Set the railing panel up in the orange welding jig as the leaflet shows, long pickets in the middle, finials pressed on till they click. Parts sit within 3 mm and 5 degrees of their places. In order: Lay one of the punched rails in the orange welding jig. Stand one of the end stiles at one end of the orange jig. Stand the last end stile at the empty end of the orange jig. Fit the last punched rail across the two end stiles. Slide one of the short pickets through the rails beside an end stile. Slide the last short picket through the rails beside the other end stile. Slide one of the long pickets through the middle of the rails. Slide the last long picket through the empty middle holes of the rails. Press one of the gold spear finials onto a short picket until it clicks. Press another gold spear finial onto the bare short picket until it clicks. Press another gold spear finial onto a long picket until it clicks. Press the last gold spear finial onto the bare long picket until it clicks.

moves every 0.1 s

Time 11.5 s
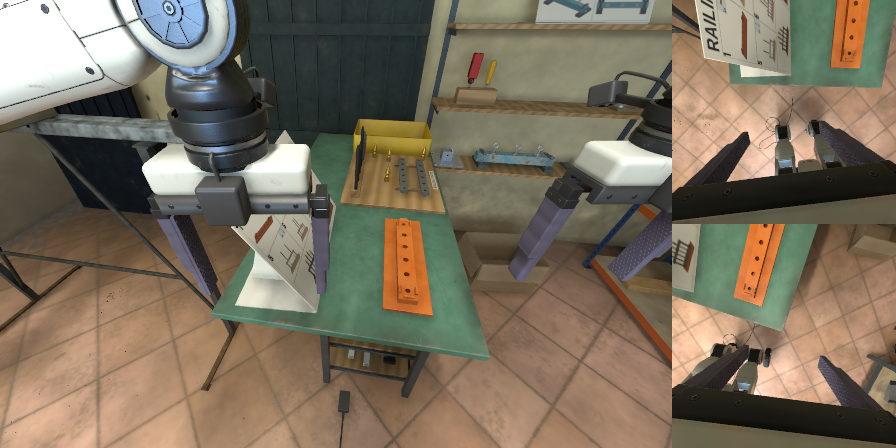C539 R579568308500600500600500501128e617488244 L479566302500600500600500501128e407517290

hold
B500500498
B500500493
B500500486
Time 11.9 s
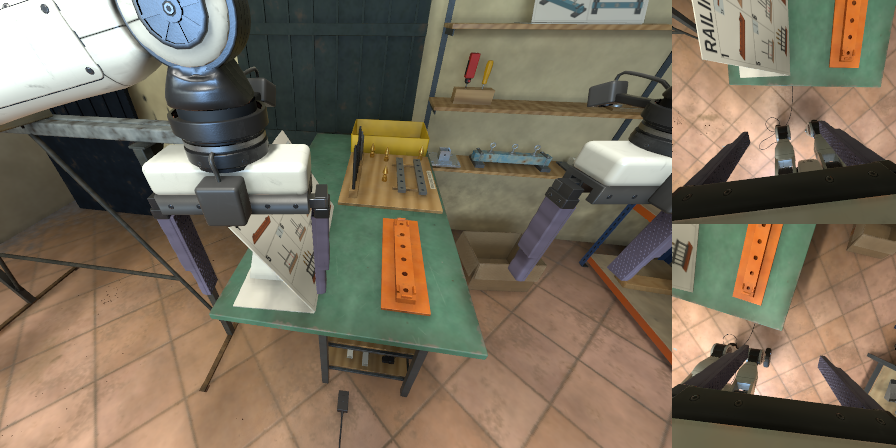C539 R579568308500600500600500501128e617488245 L479566302500600500600500501128e407517289

B500500478
B500500470
R501500499 L501500500 B500500464
B500500458
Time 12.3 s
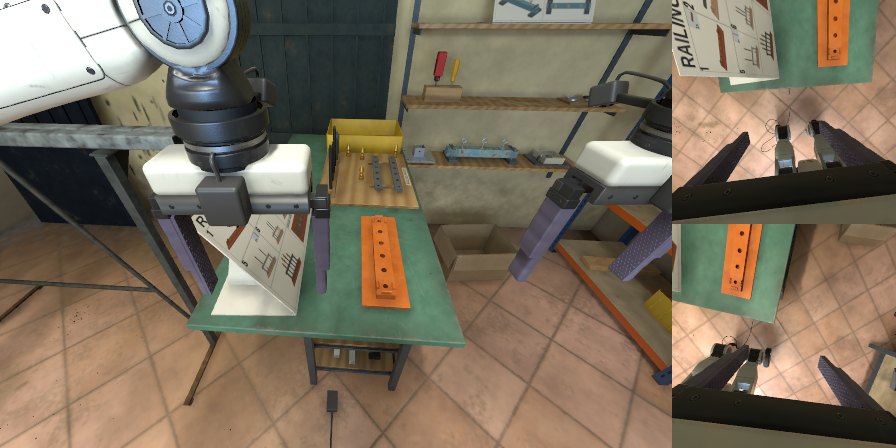C539 R579568308500600500600500501128e617488246 L479566302500600500600500501128e406517288

B500500451
B500500445
B500500440
B500500435
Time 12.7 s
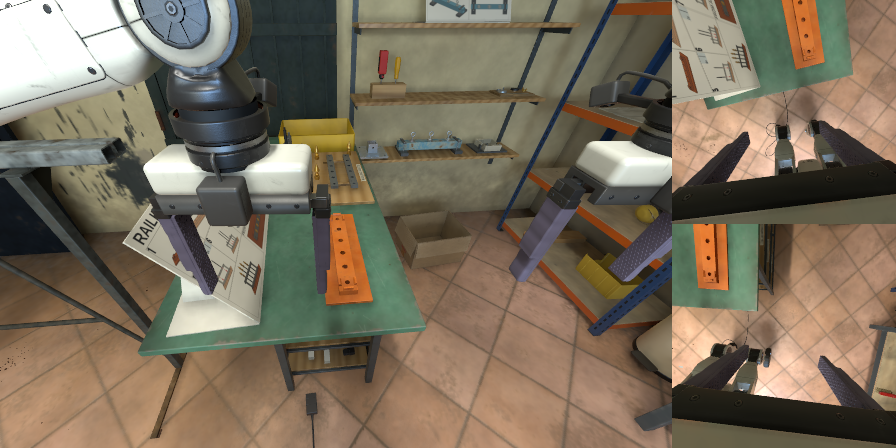C539 R579568308500600500600500501128e616489247 L479566302500600500600500501128e405517288

B500500431
R501500500 L501500500 B500500427
B500500424
B500500421
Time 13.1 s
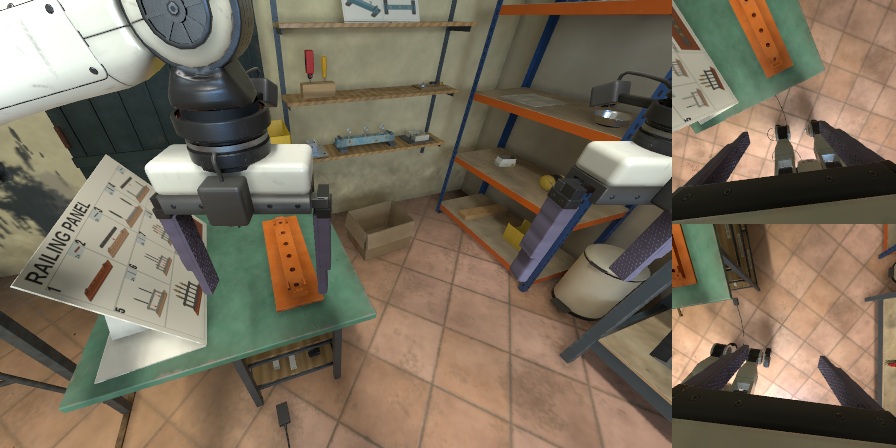C539 R580568308500600500600500501128e616489247 L479566302500600500600500501128e405517287

B500500418
R500500499 B500500417
B500500417
B500500417
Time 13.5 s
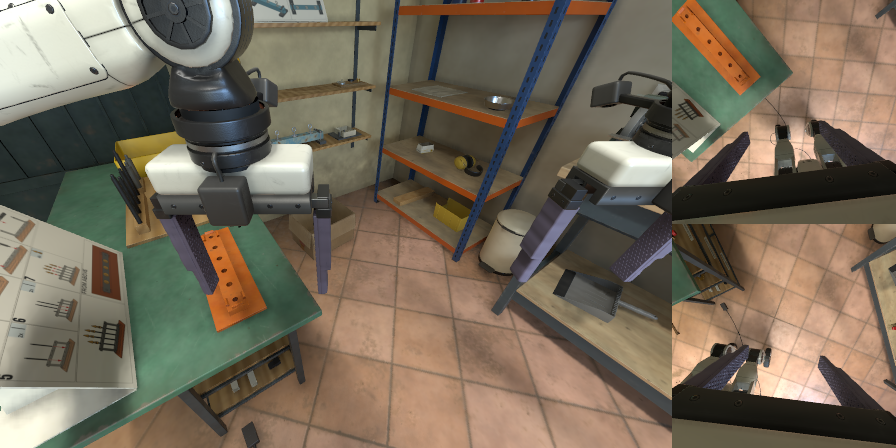C539 R580568308500600500600500501128e616489247 L479566302500600500600500501128e405517287

B500500417
B500500418
B500500419
B500500422
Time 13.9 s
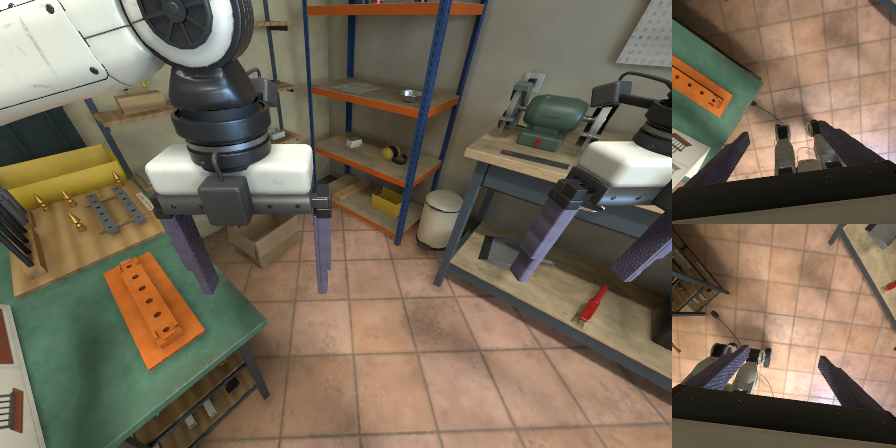C539 R580568308500600500600500501128e616489247 L479566302500600500600500501128e405517287

B500500425
B500500429
B500500434
B500500438
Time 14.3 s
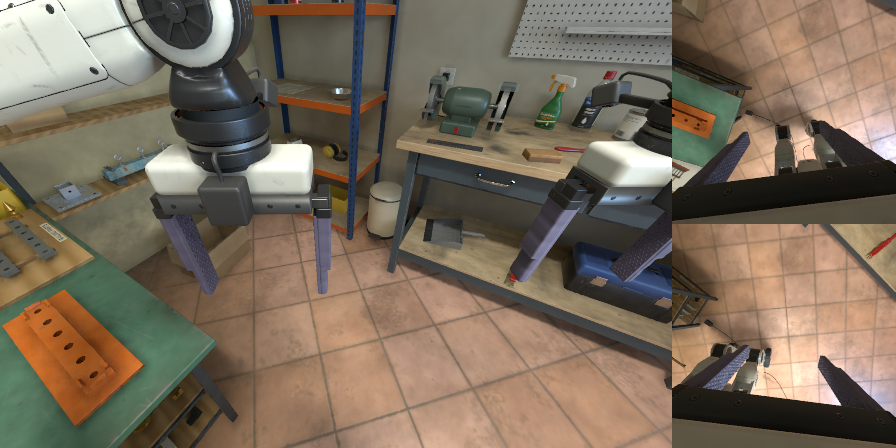C539 R580568308499600500600501501128e617489246 L479566302500600500600500501128e406517288

B500500443
R499500501 B500500449
L499500500 B500500455
B500500461
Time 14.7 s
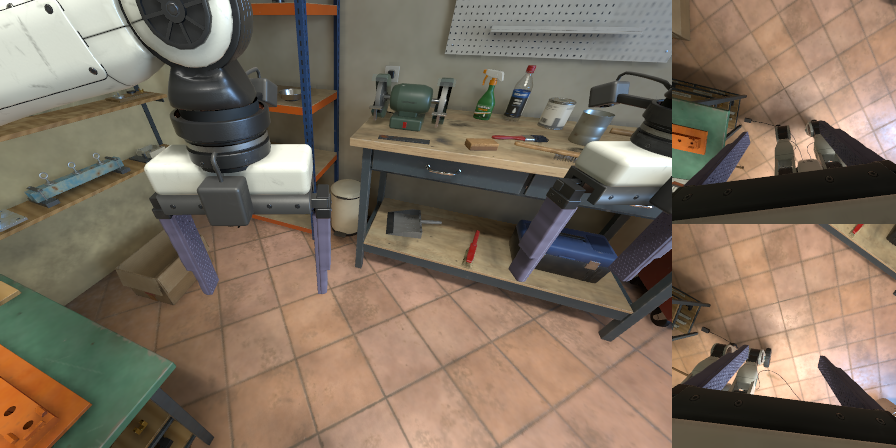C539 R579568308500600500600500501128e617489246 L479566302500600500600500501128e406517289

B500500468
B500500476
B500500483
R499500501 L499500500 B500500489
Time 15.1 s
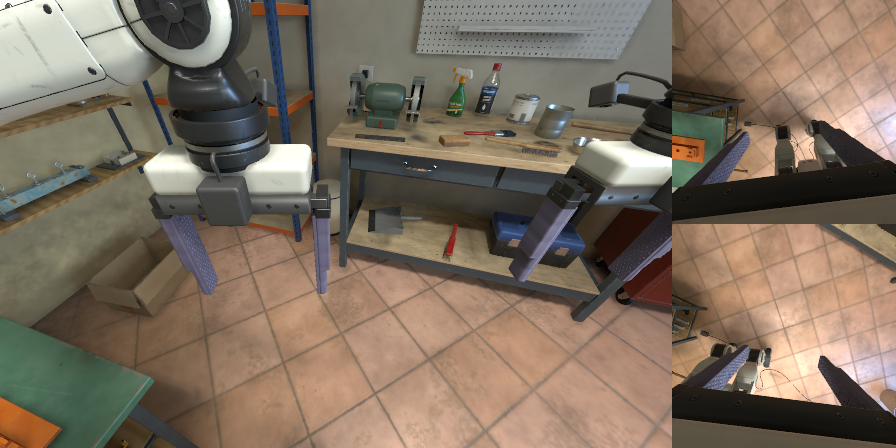C539 R579568308500600500600500501128e617489244 L479566302500600500600500501128e407517290

B501500496
B507500500
B517500500
B529500499
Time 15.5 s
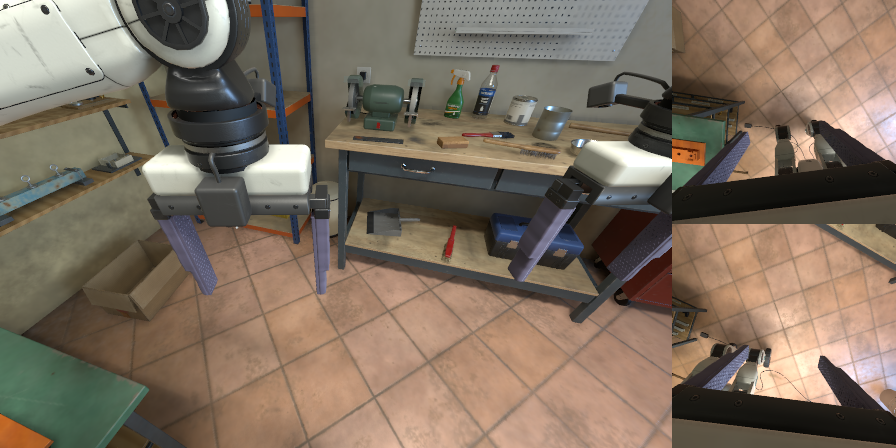C539 R579568308500600500600500501128e617489243 L479566302500600500600500501128e407517289

B539500499
B548500499
B555500499
B561500498
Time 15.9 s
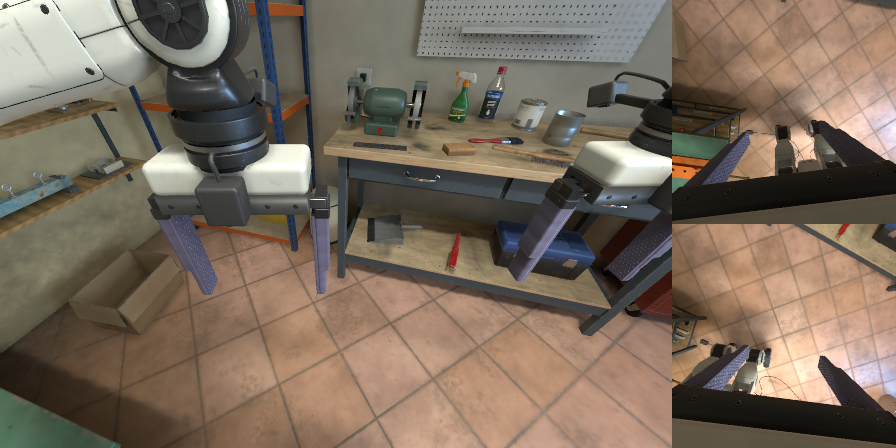C539 R579568308500600500600500501128e617488241 L479566302500600500600500501128e407517287

B564500498
R500500500 B566500498
B566500499
B564500499
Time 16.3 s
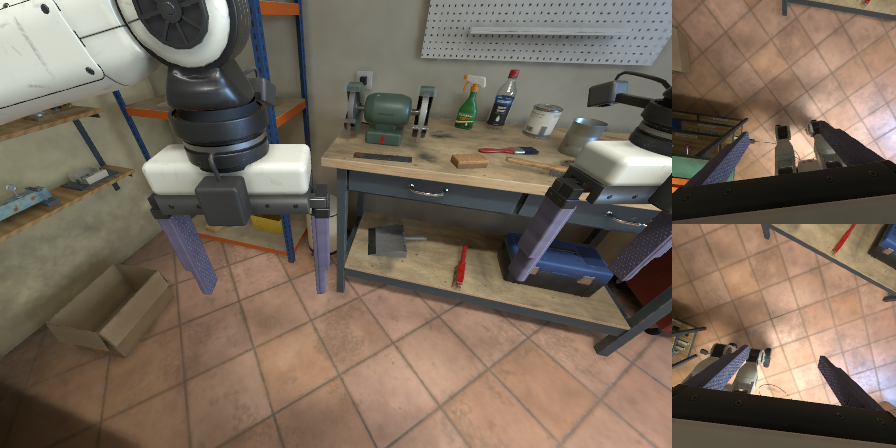C539 R579568308500600500600500501128e617488240 L479566302500600500600500501128e407517286

B561500498
B556500498
B548500499
B539500499
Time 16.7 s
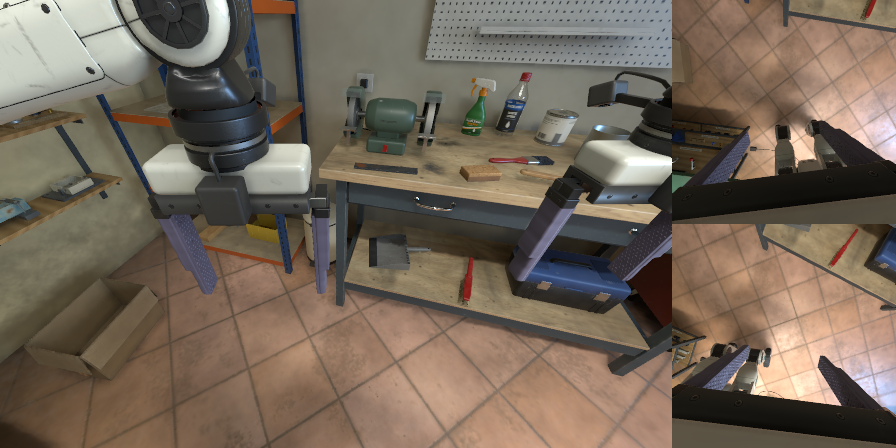C539 R579568308500600500600500501128e617488241 L479566302500600500600500501128e407517287

B530500499
B520500500
B509500500
B503500502
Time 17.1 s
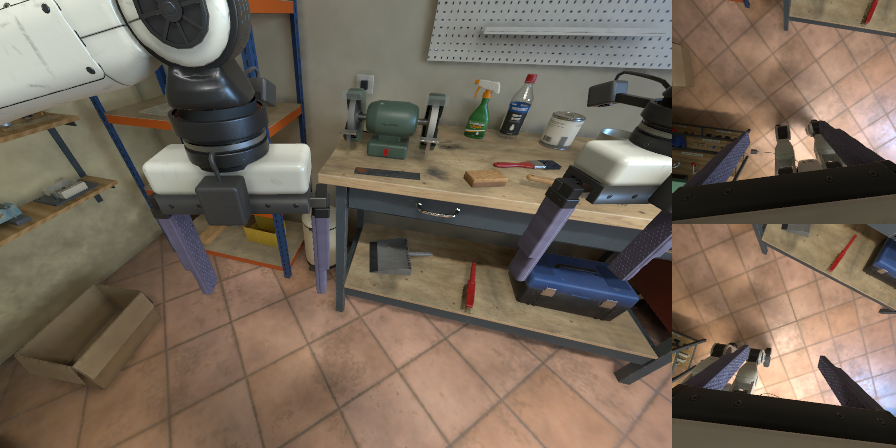C539 R579568308500600500600500501128e617488244 L479566302500600500600500501128e407517290

B504500507
B508500513
B513500518
B517500524
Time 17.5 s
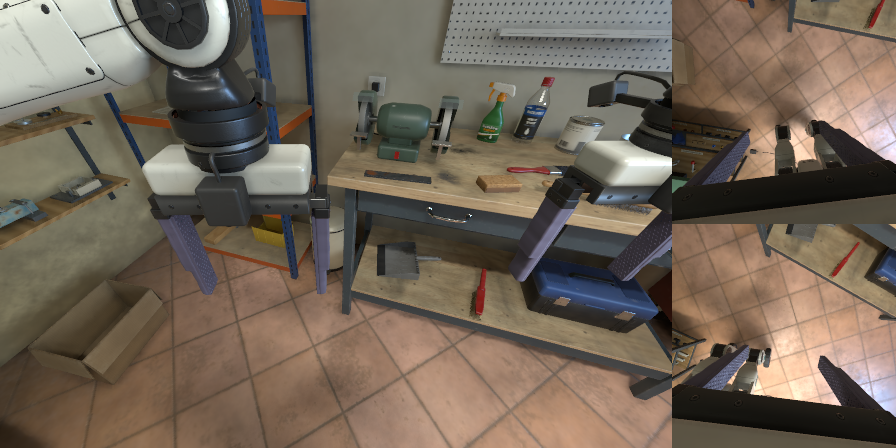C539 R579568308500600500600500501128e617488242 L479566302500600500600500501128e408517290

B520500529
R499500501 L499500500 B523501535
B527501540
B530501545
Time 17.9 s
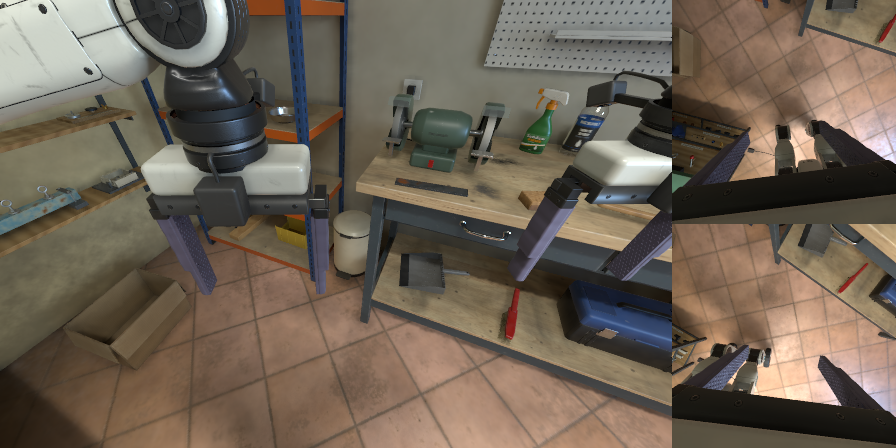C539 R579568308500600500600500501128e617488241 L479566302500600500600500501128e408517290

B533501549
B536502554
B539502559
R499500501 B541502563
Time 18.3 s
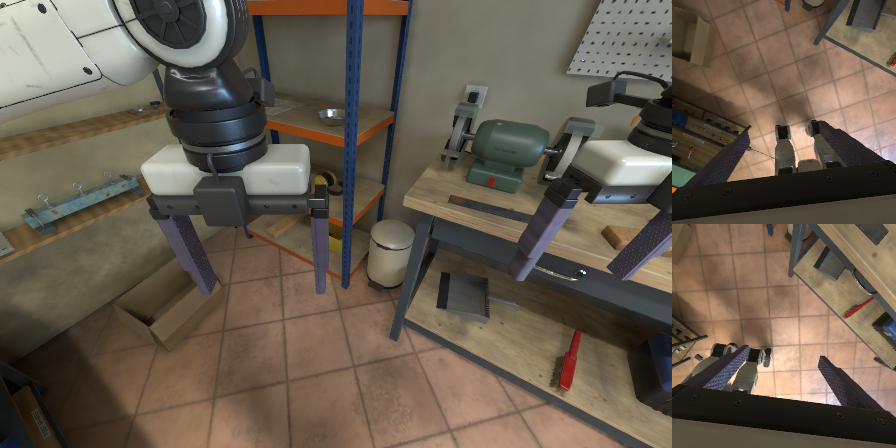C539 R579568308500600500600500501128e617488239 L479566302500600500600500501128e409517290

B544503566
B546503569
R499500501 B548503573
B550504576
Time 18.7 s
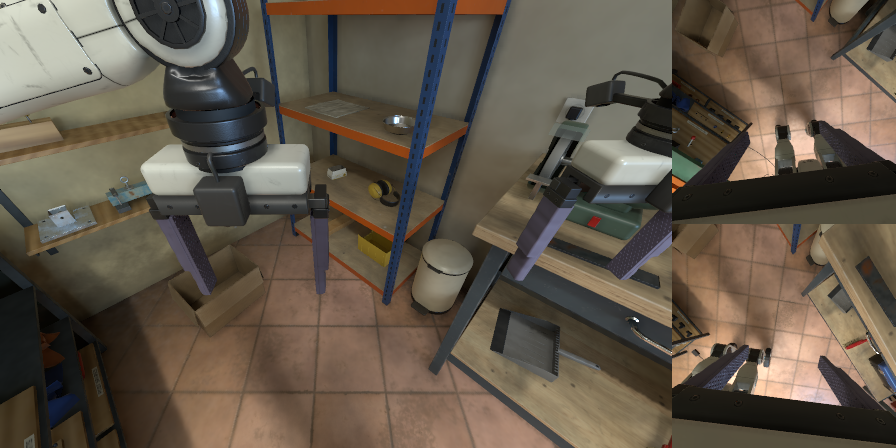C539 R579568308500600500600500501128e617488238 L479566302500600500600500501128e409517290

L499500500 B552504579
B554504581
B555504582
B555504583
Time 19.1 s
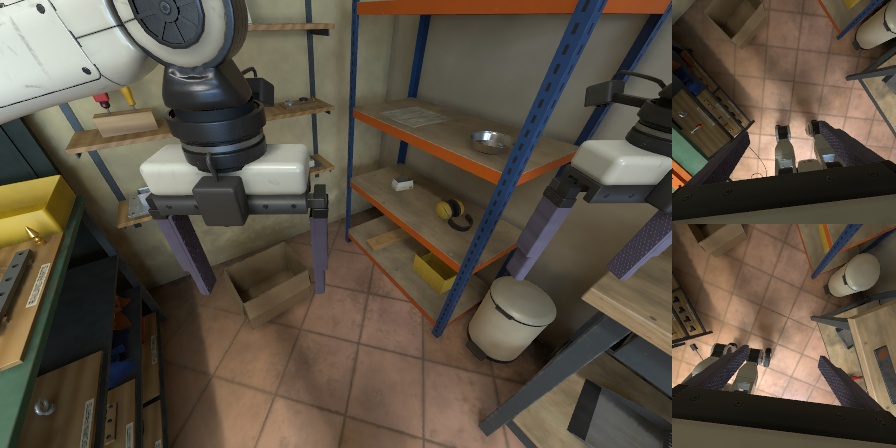C539 R579568308500600500600500501128e617488238 L478566302500600500600500501128e409517290

B556504585
B556505586
B557505586
B557505586
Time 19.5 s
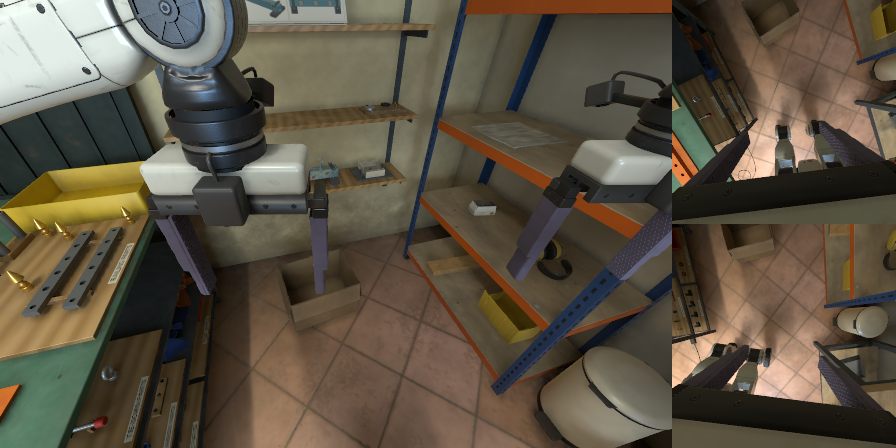C539 R579568308500600500600500501128e617488238 L479566302500600500600500501128e409517290

B556504585
B555504584
B555504583
B554504582
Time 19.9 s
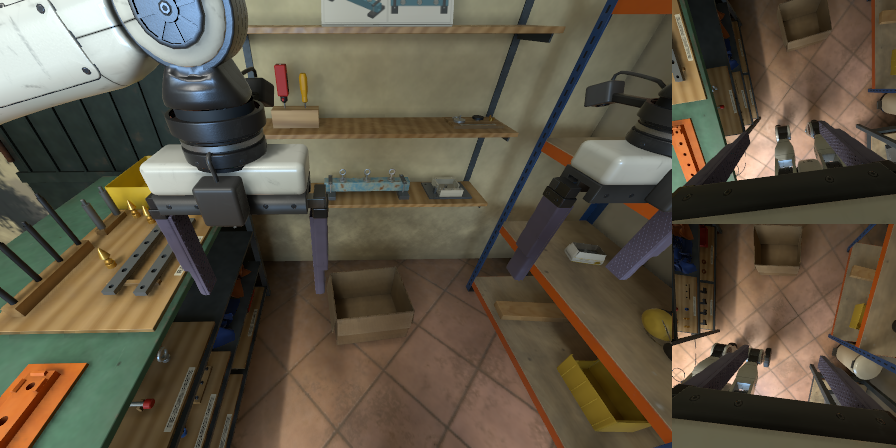C539 R579568308500600500600500501128e617488238 L479566302500600500600500501128e409517290

B553504580
B551504577
B549503574
B547503571
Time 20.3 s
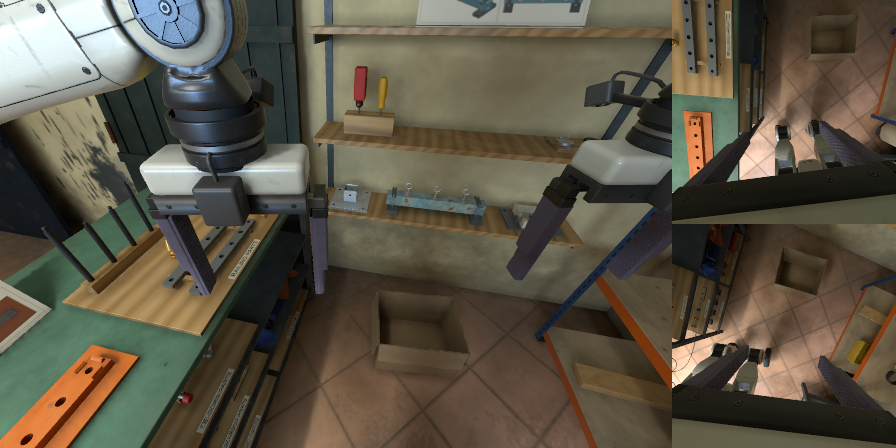C539 R579568308500600500600500501128e617488239 L479566302500600500600500501128e409517290

B545503568
B543503565
B540502561
B537502556
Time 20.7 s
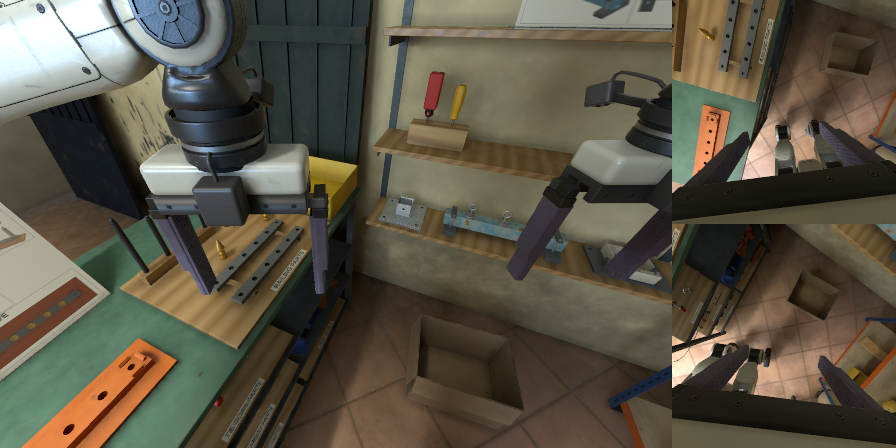C539 R579568308500600500600500501128e617488240 L479566302500600500600500501128e408517290

B534501552
R500500499 B531501547
B528501542
B525501537
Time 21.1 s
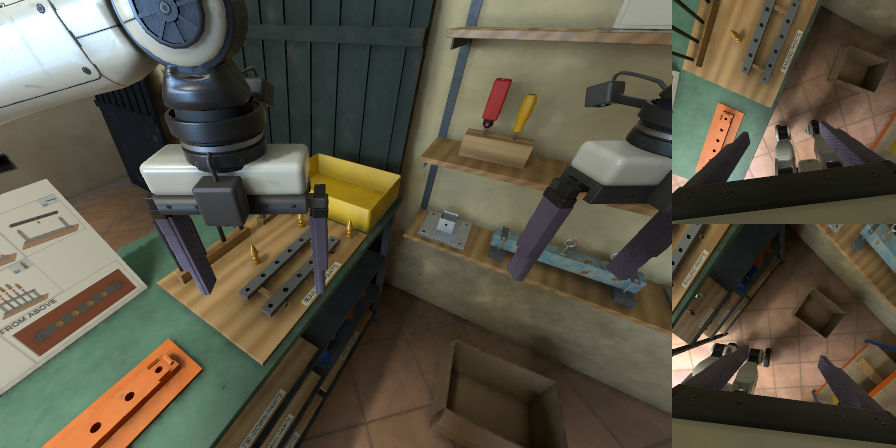C539 R579568308500600500600500501128e617488241 L479566302500600500600500501128e408517290

B521501532
L501500500 B518500527
R501499499 B514500521
B510500516
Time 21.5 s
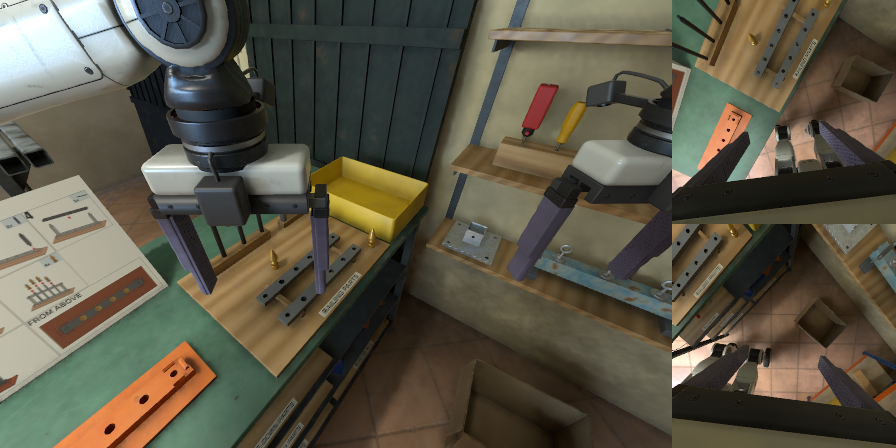C539 R579568308500600500600500501128e617488243 L479566302500600500600500501128e407517290

R501500499 B506500510
B503500505
B501500505
B500500513
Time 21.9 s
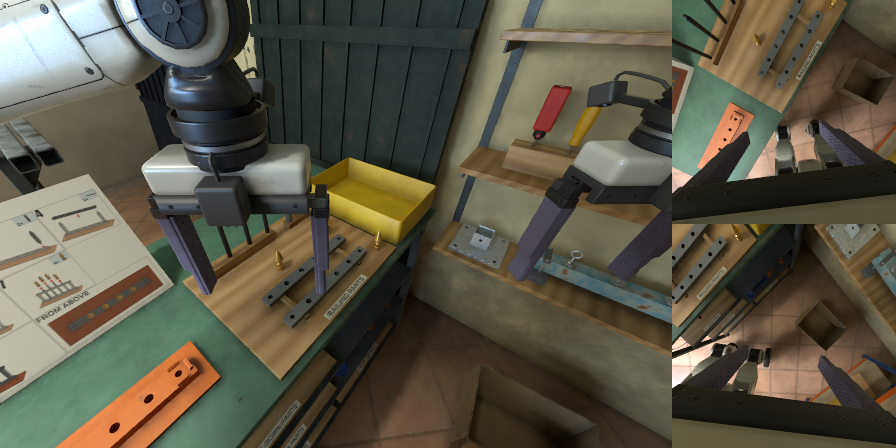C539 R579568308500600500600500501128e617488244 L479566302500600500600500501128e407517290

L500500500 B500500525
B501500536
R499500501 L499500500 B502500546
R499500501 B502500554
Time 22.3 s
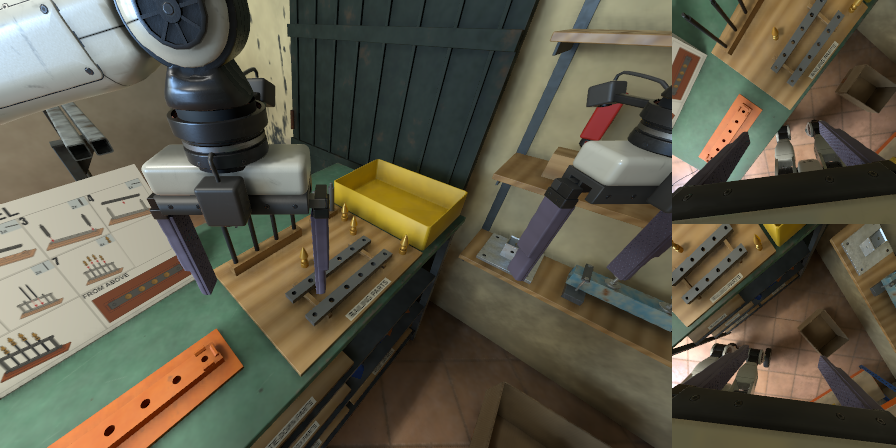C539 R579568308500600500600500501128e617488242 L479566302500600500600500501128e408517292

B501500562
B501500568
B502500573
B502500576
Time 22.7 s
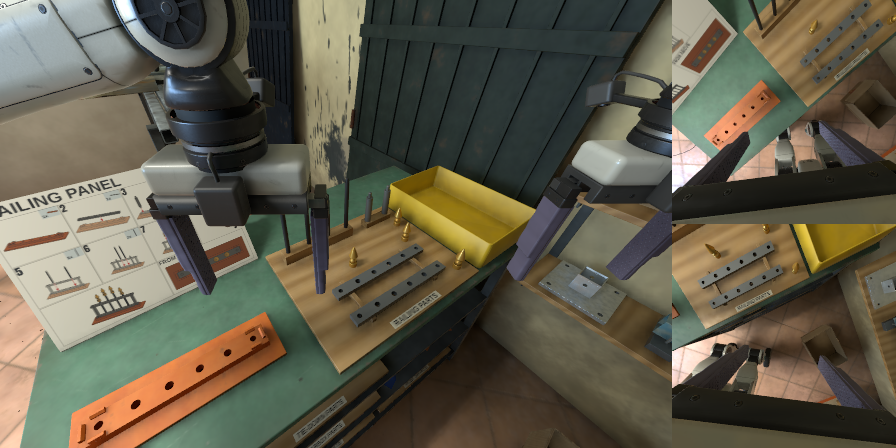C539 R579568308500600500600500501128e617488241 L479566302500600500600500501128e409517292

B502500578
R499500500 L499500499 B502500579
B502500578
B502501575
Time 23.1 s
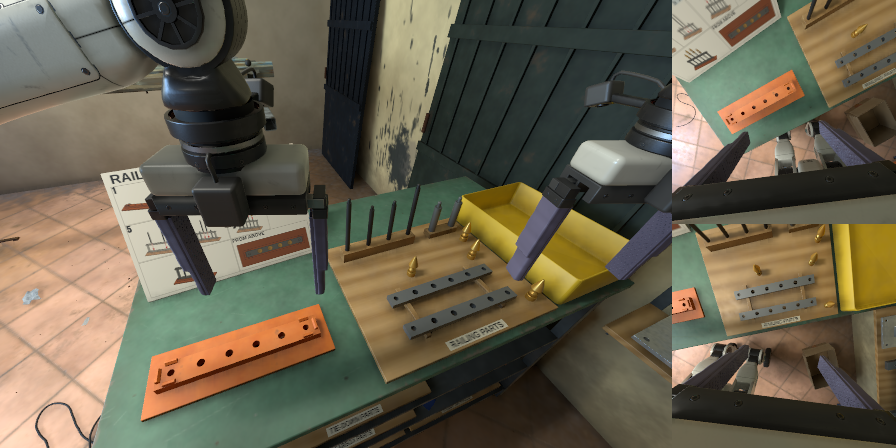C539 R579568308500600500600500501128e617488241 L479566302500600500600500501128e409517292

B502501571
B502500566
B501500559
L501500500 B501500550
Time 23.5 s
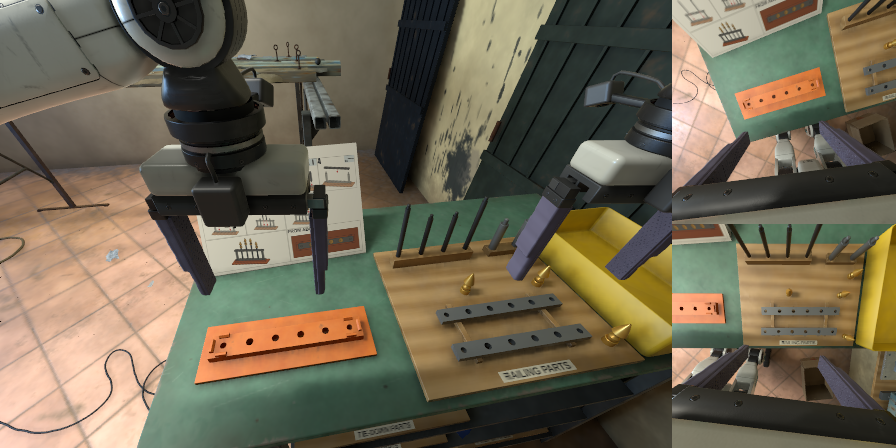C539 R579568308500600500600500501128e617488242 L479566302500600500600500501128e408517291

R501500499 B501500541
B501500531
L501500500 B500500521
L501500500 B500500510
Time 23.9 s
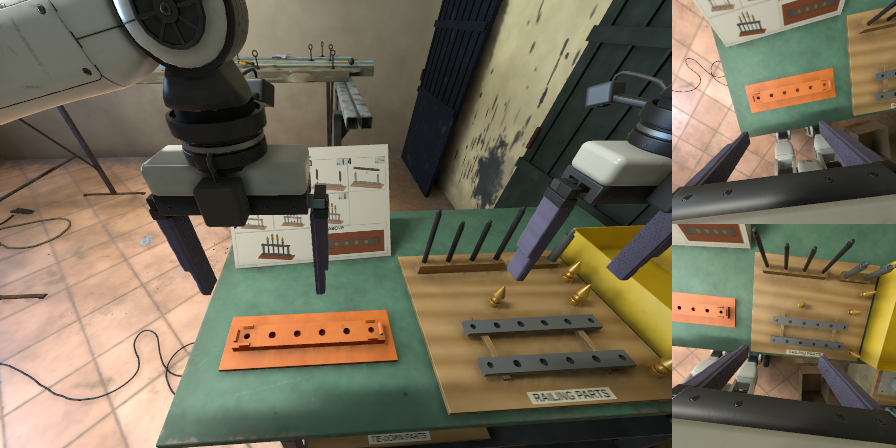C539 R579568308500600500600500501128e617488244 L479566302500600500600500501128e407517290

R501500499
hold
hold
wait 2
R501500500
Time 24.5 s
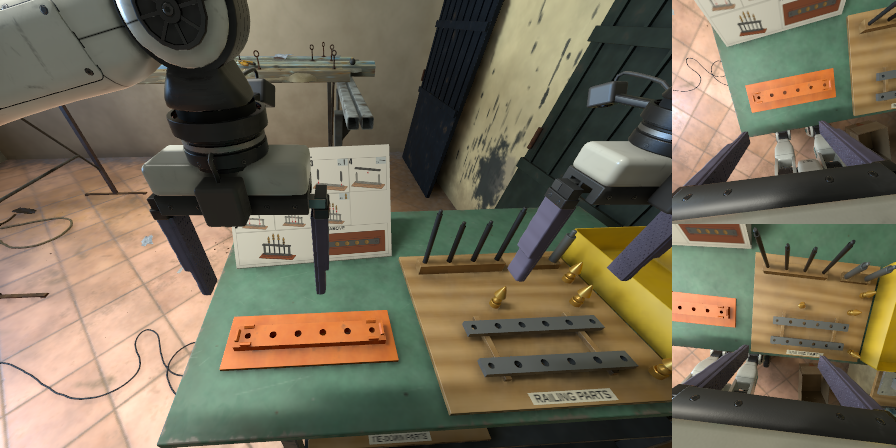C539 R579568308500600500600500501128e617488244 L479566302500600500600500501128e407517290

R504499500500502500500
R510498501501505500500
R516498501502508500500
R521498500502512500500
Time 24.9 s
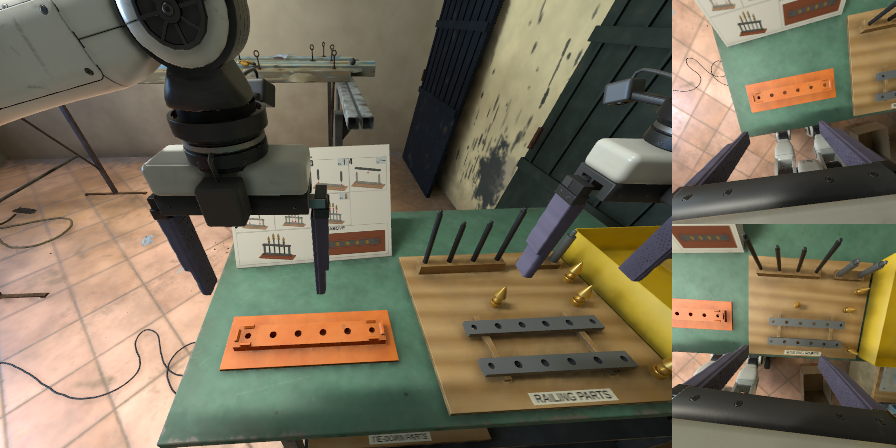C539 R583567308500600502600500494128e619490242 L479566302500600500600500501128e407517290

R526497499503515501500
R530497498503517501500
R533499497503518501500e511510479
R535502495503520502500
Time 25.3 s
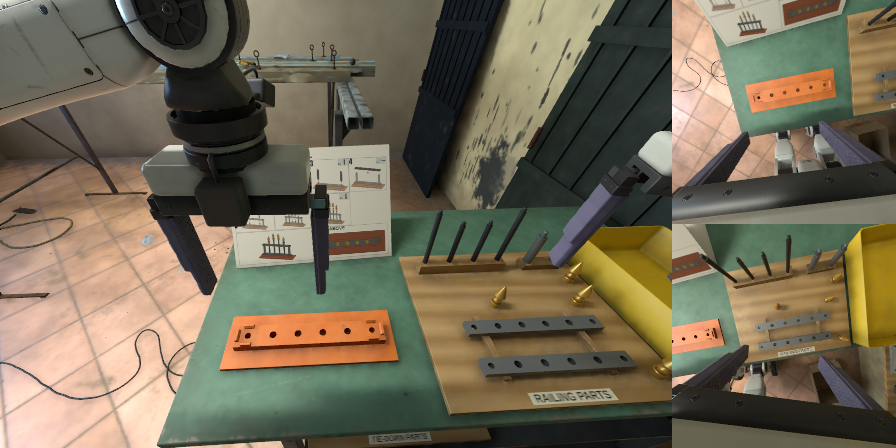C539 R596566308499600506595503469128e624494234 L479566302500600500600500501128e407517290

R535505493502522503500
R535509492501524504500
R532513492501524504500e514524481
R528518491500524505500e515530484
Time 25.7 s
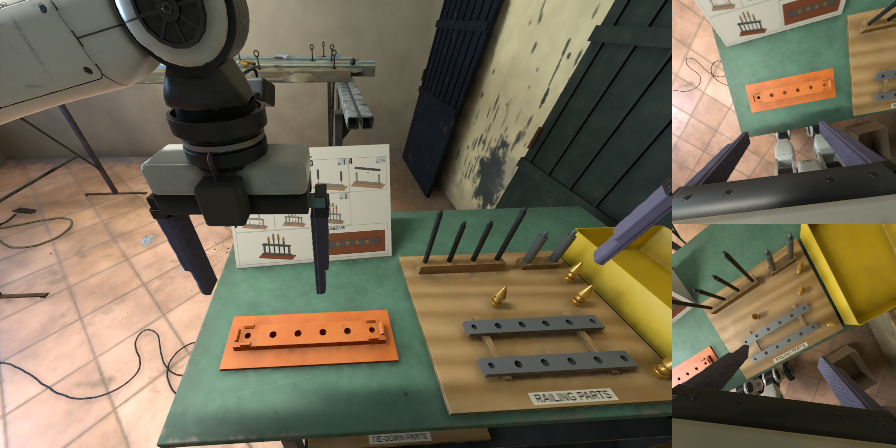C539 R611570304495599510578510439128e630504224 L479566302500600500600500501128e407517290

R524522492499523506500e514532487
R518526494498522506500e512533493
R512528496497521506500e511535497
R505530499496519506500e509535503
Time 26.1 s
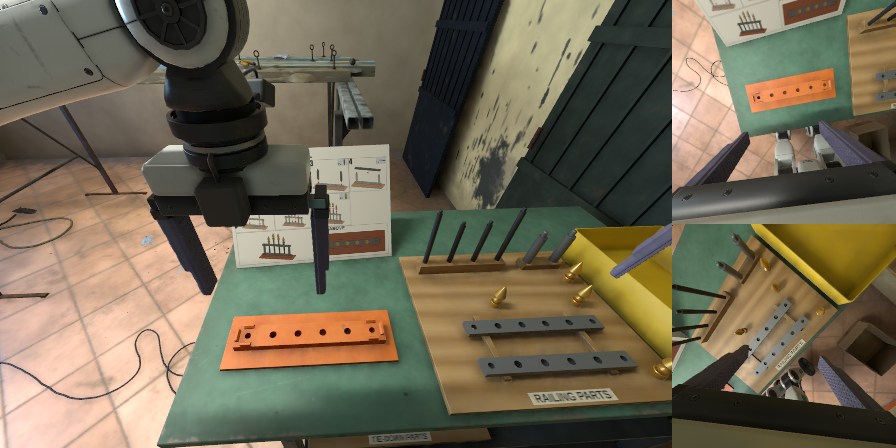C539 R619581302488599511552515416128e636519220 L479566302500600500600500501128e407517290

R499531502496517506500e508537506
R494530505495515505500e506536512
R489527510495513503500e504530518
R486526511494512502500e501527522
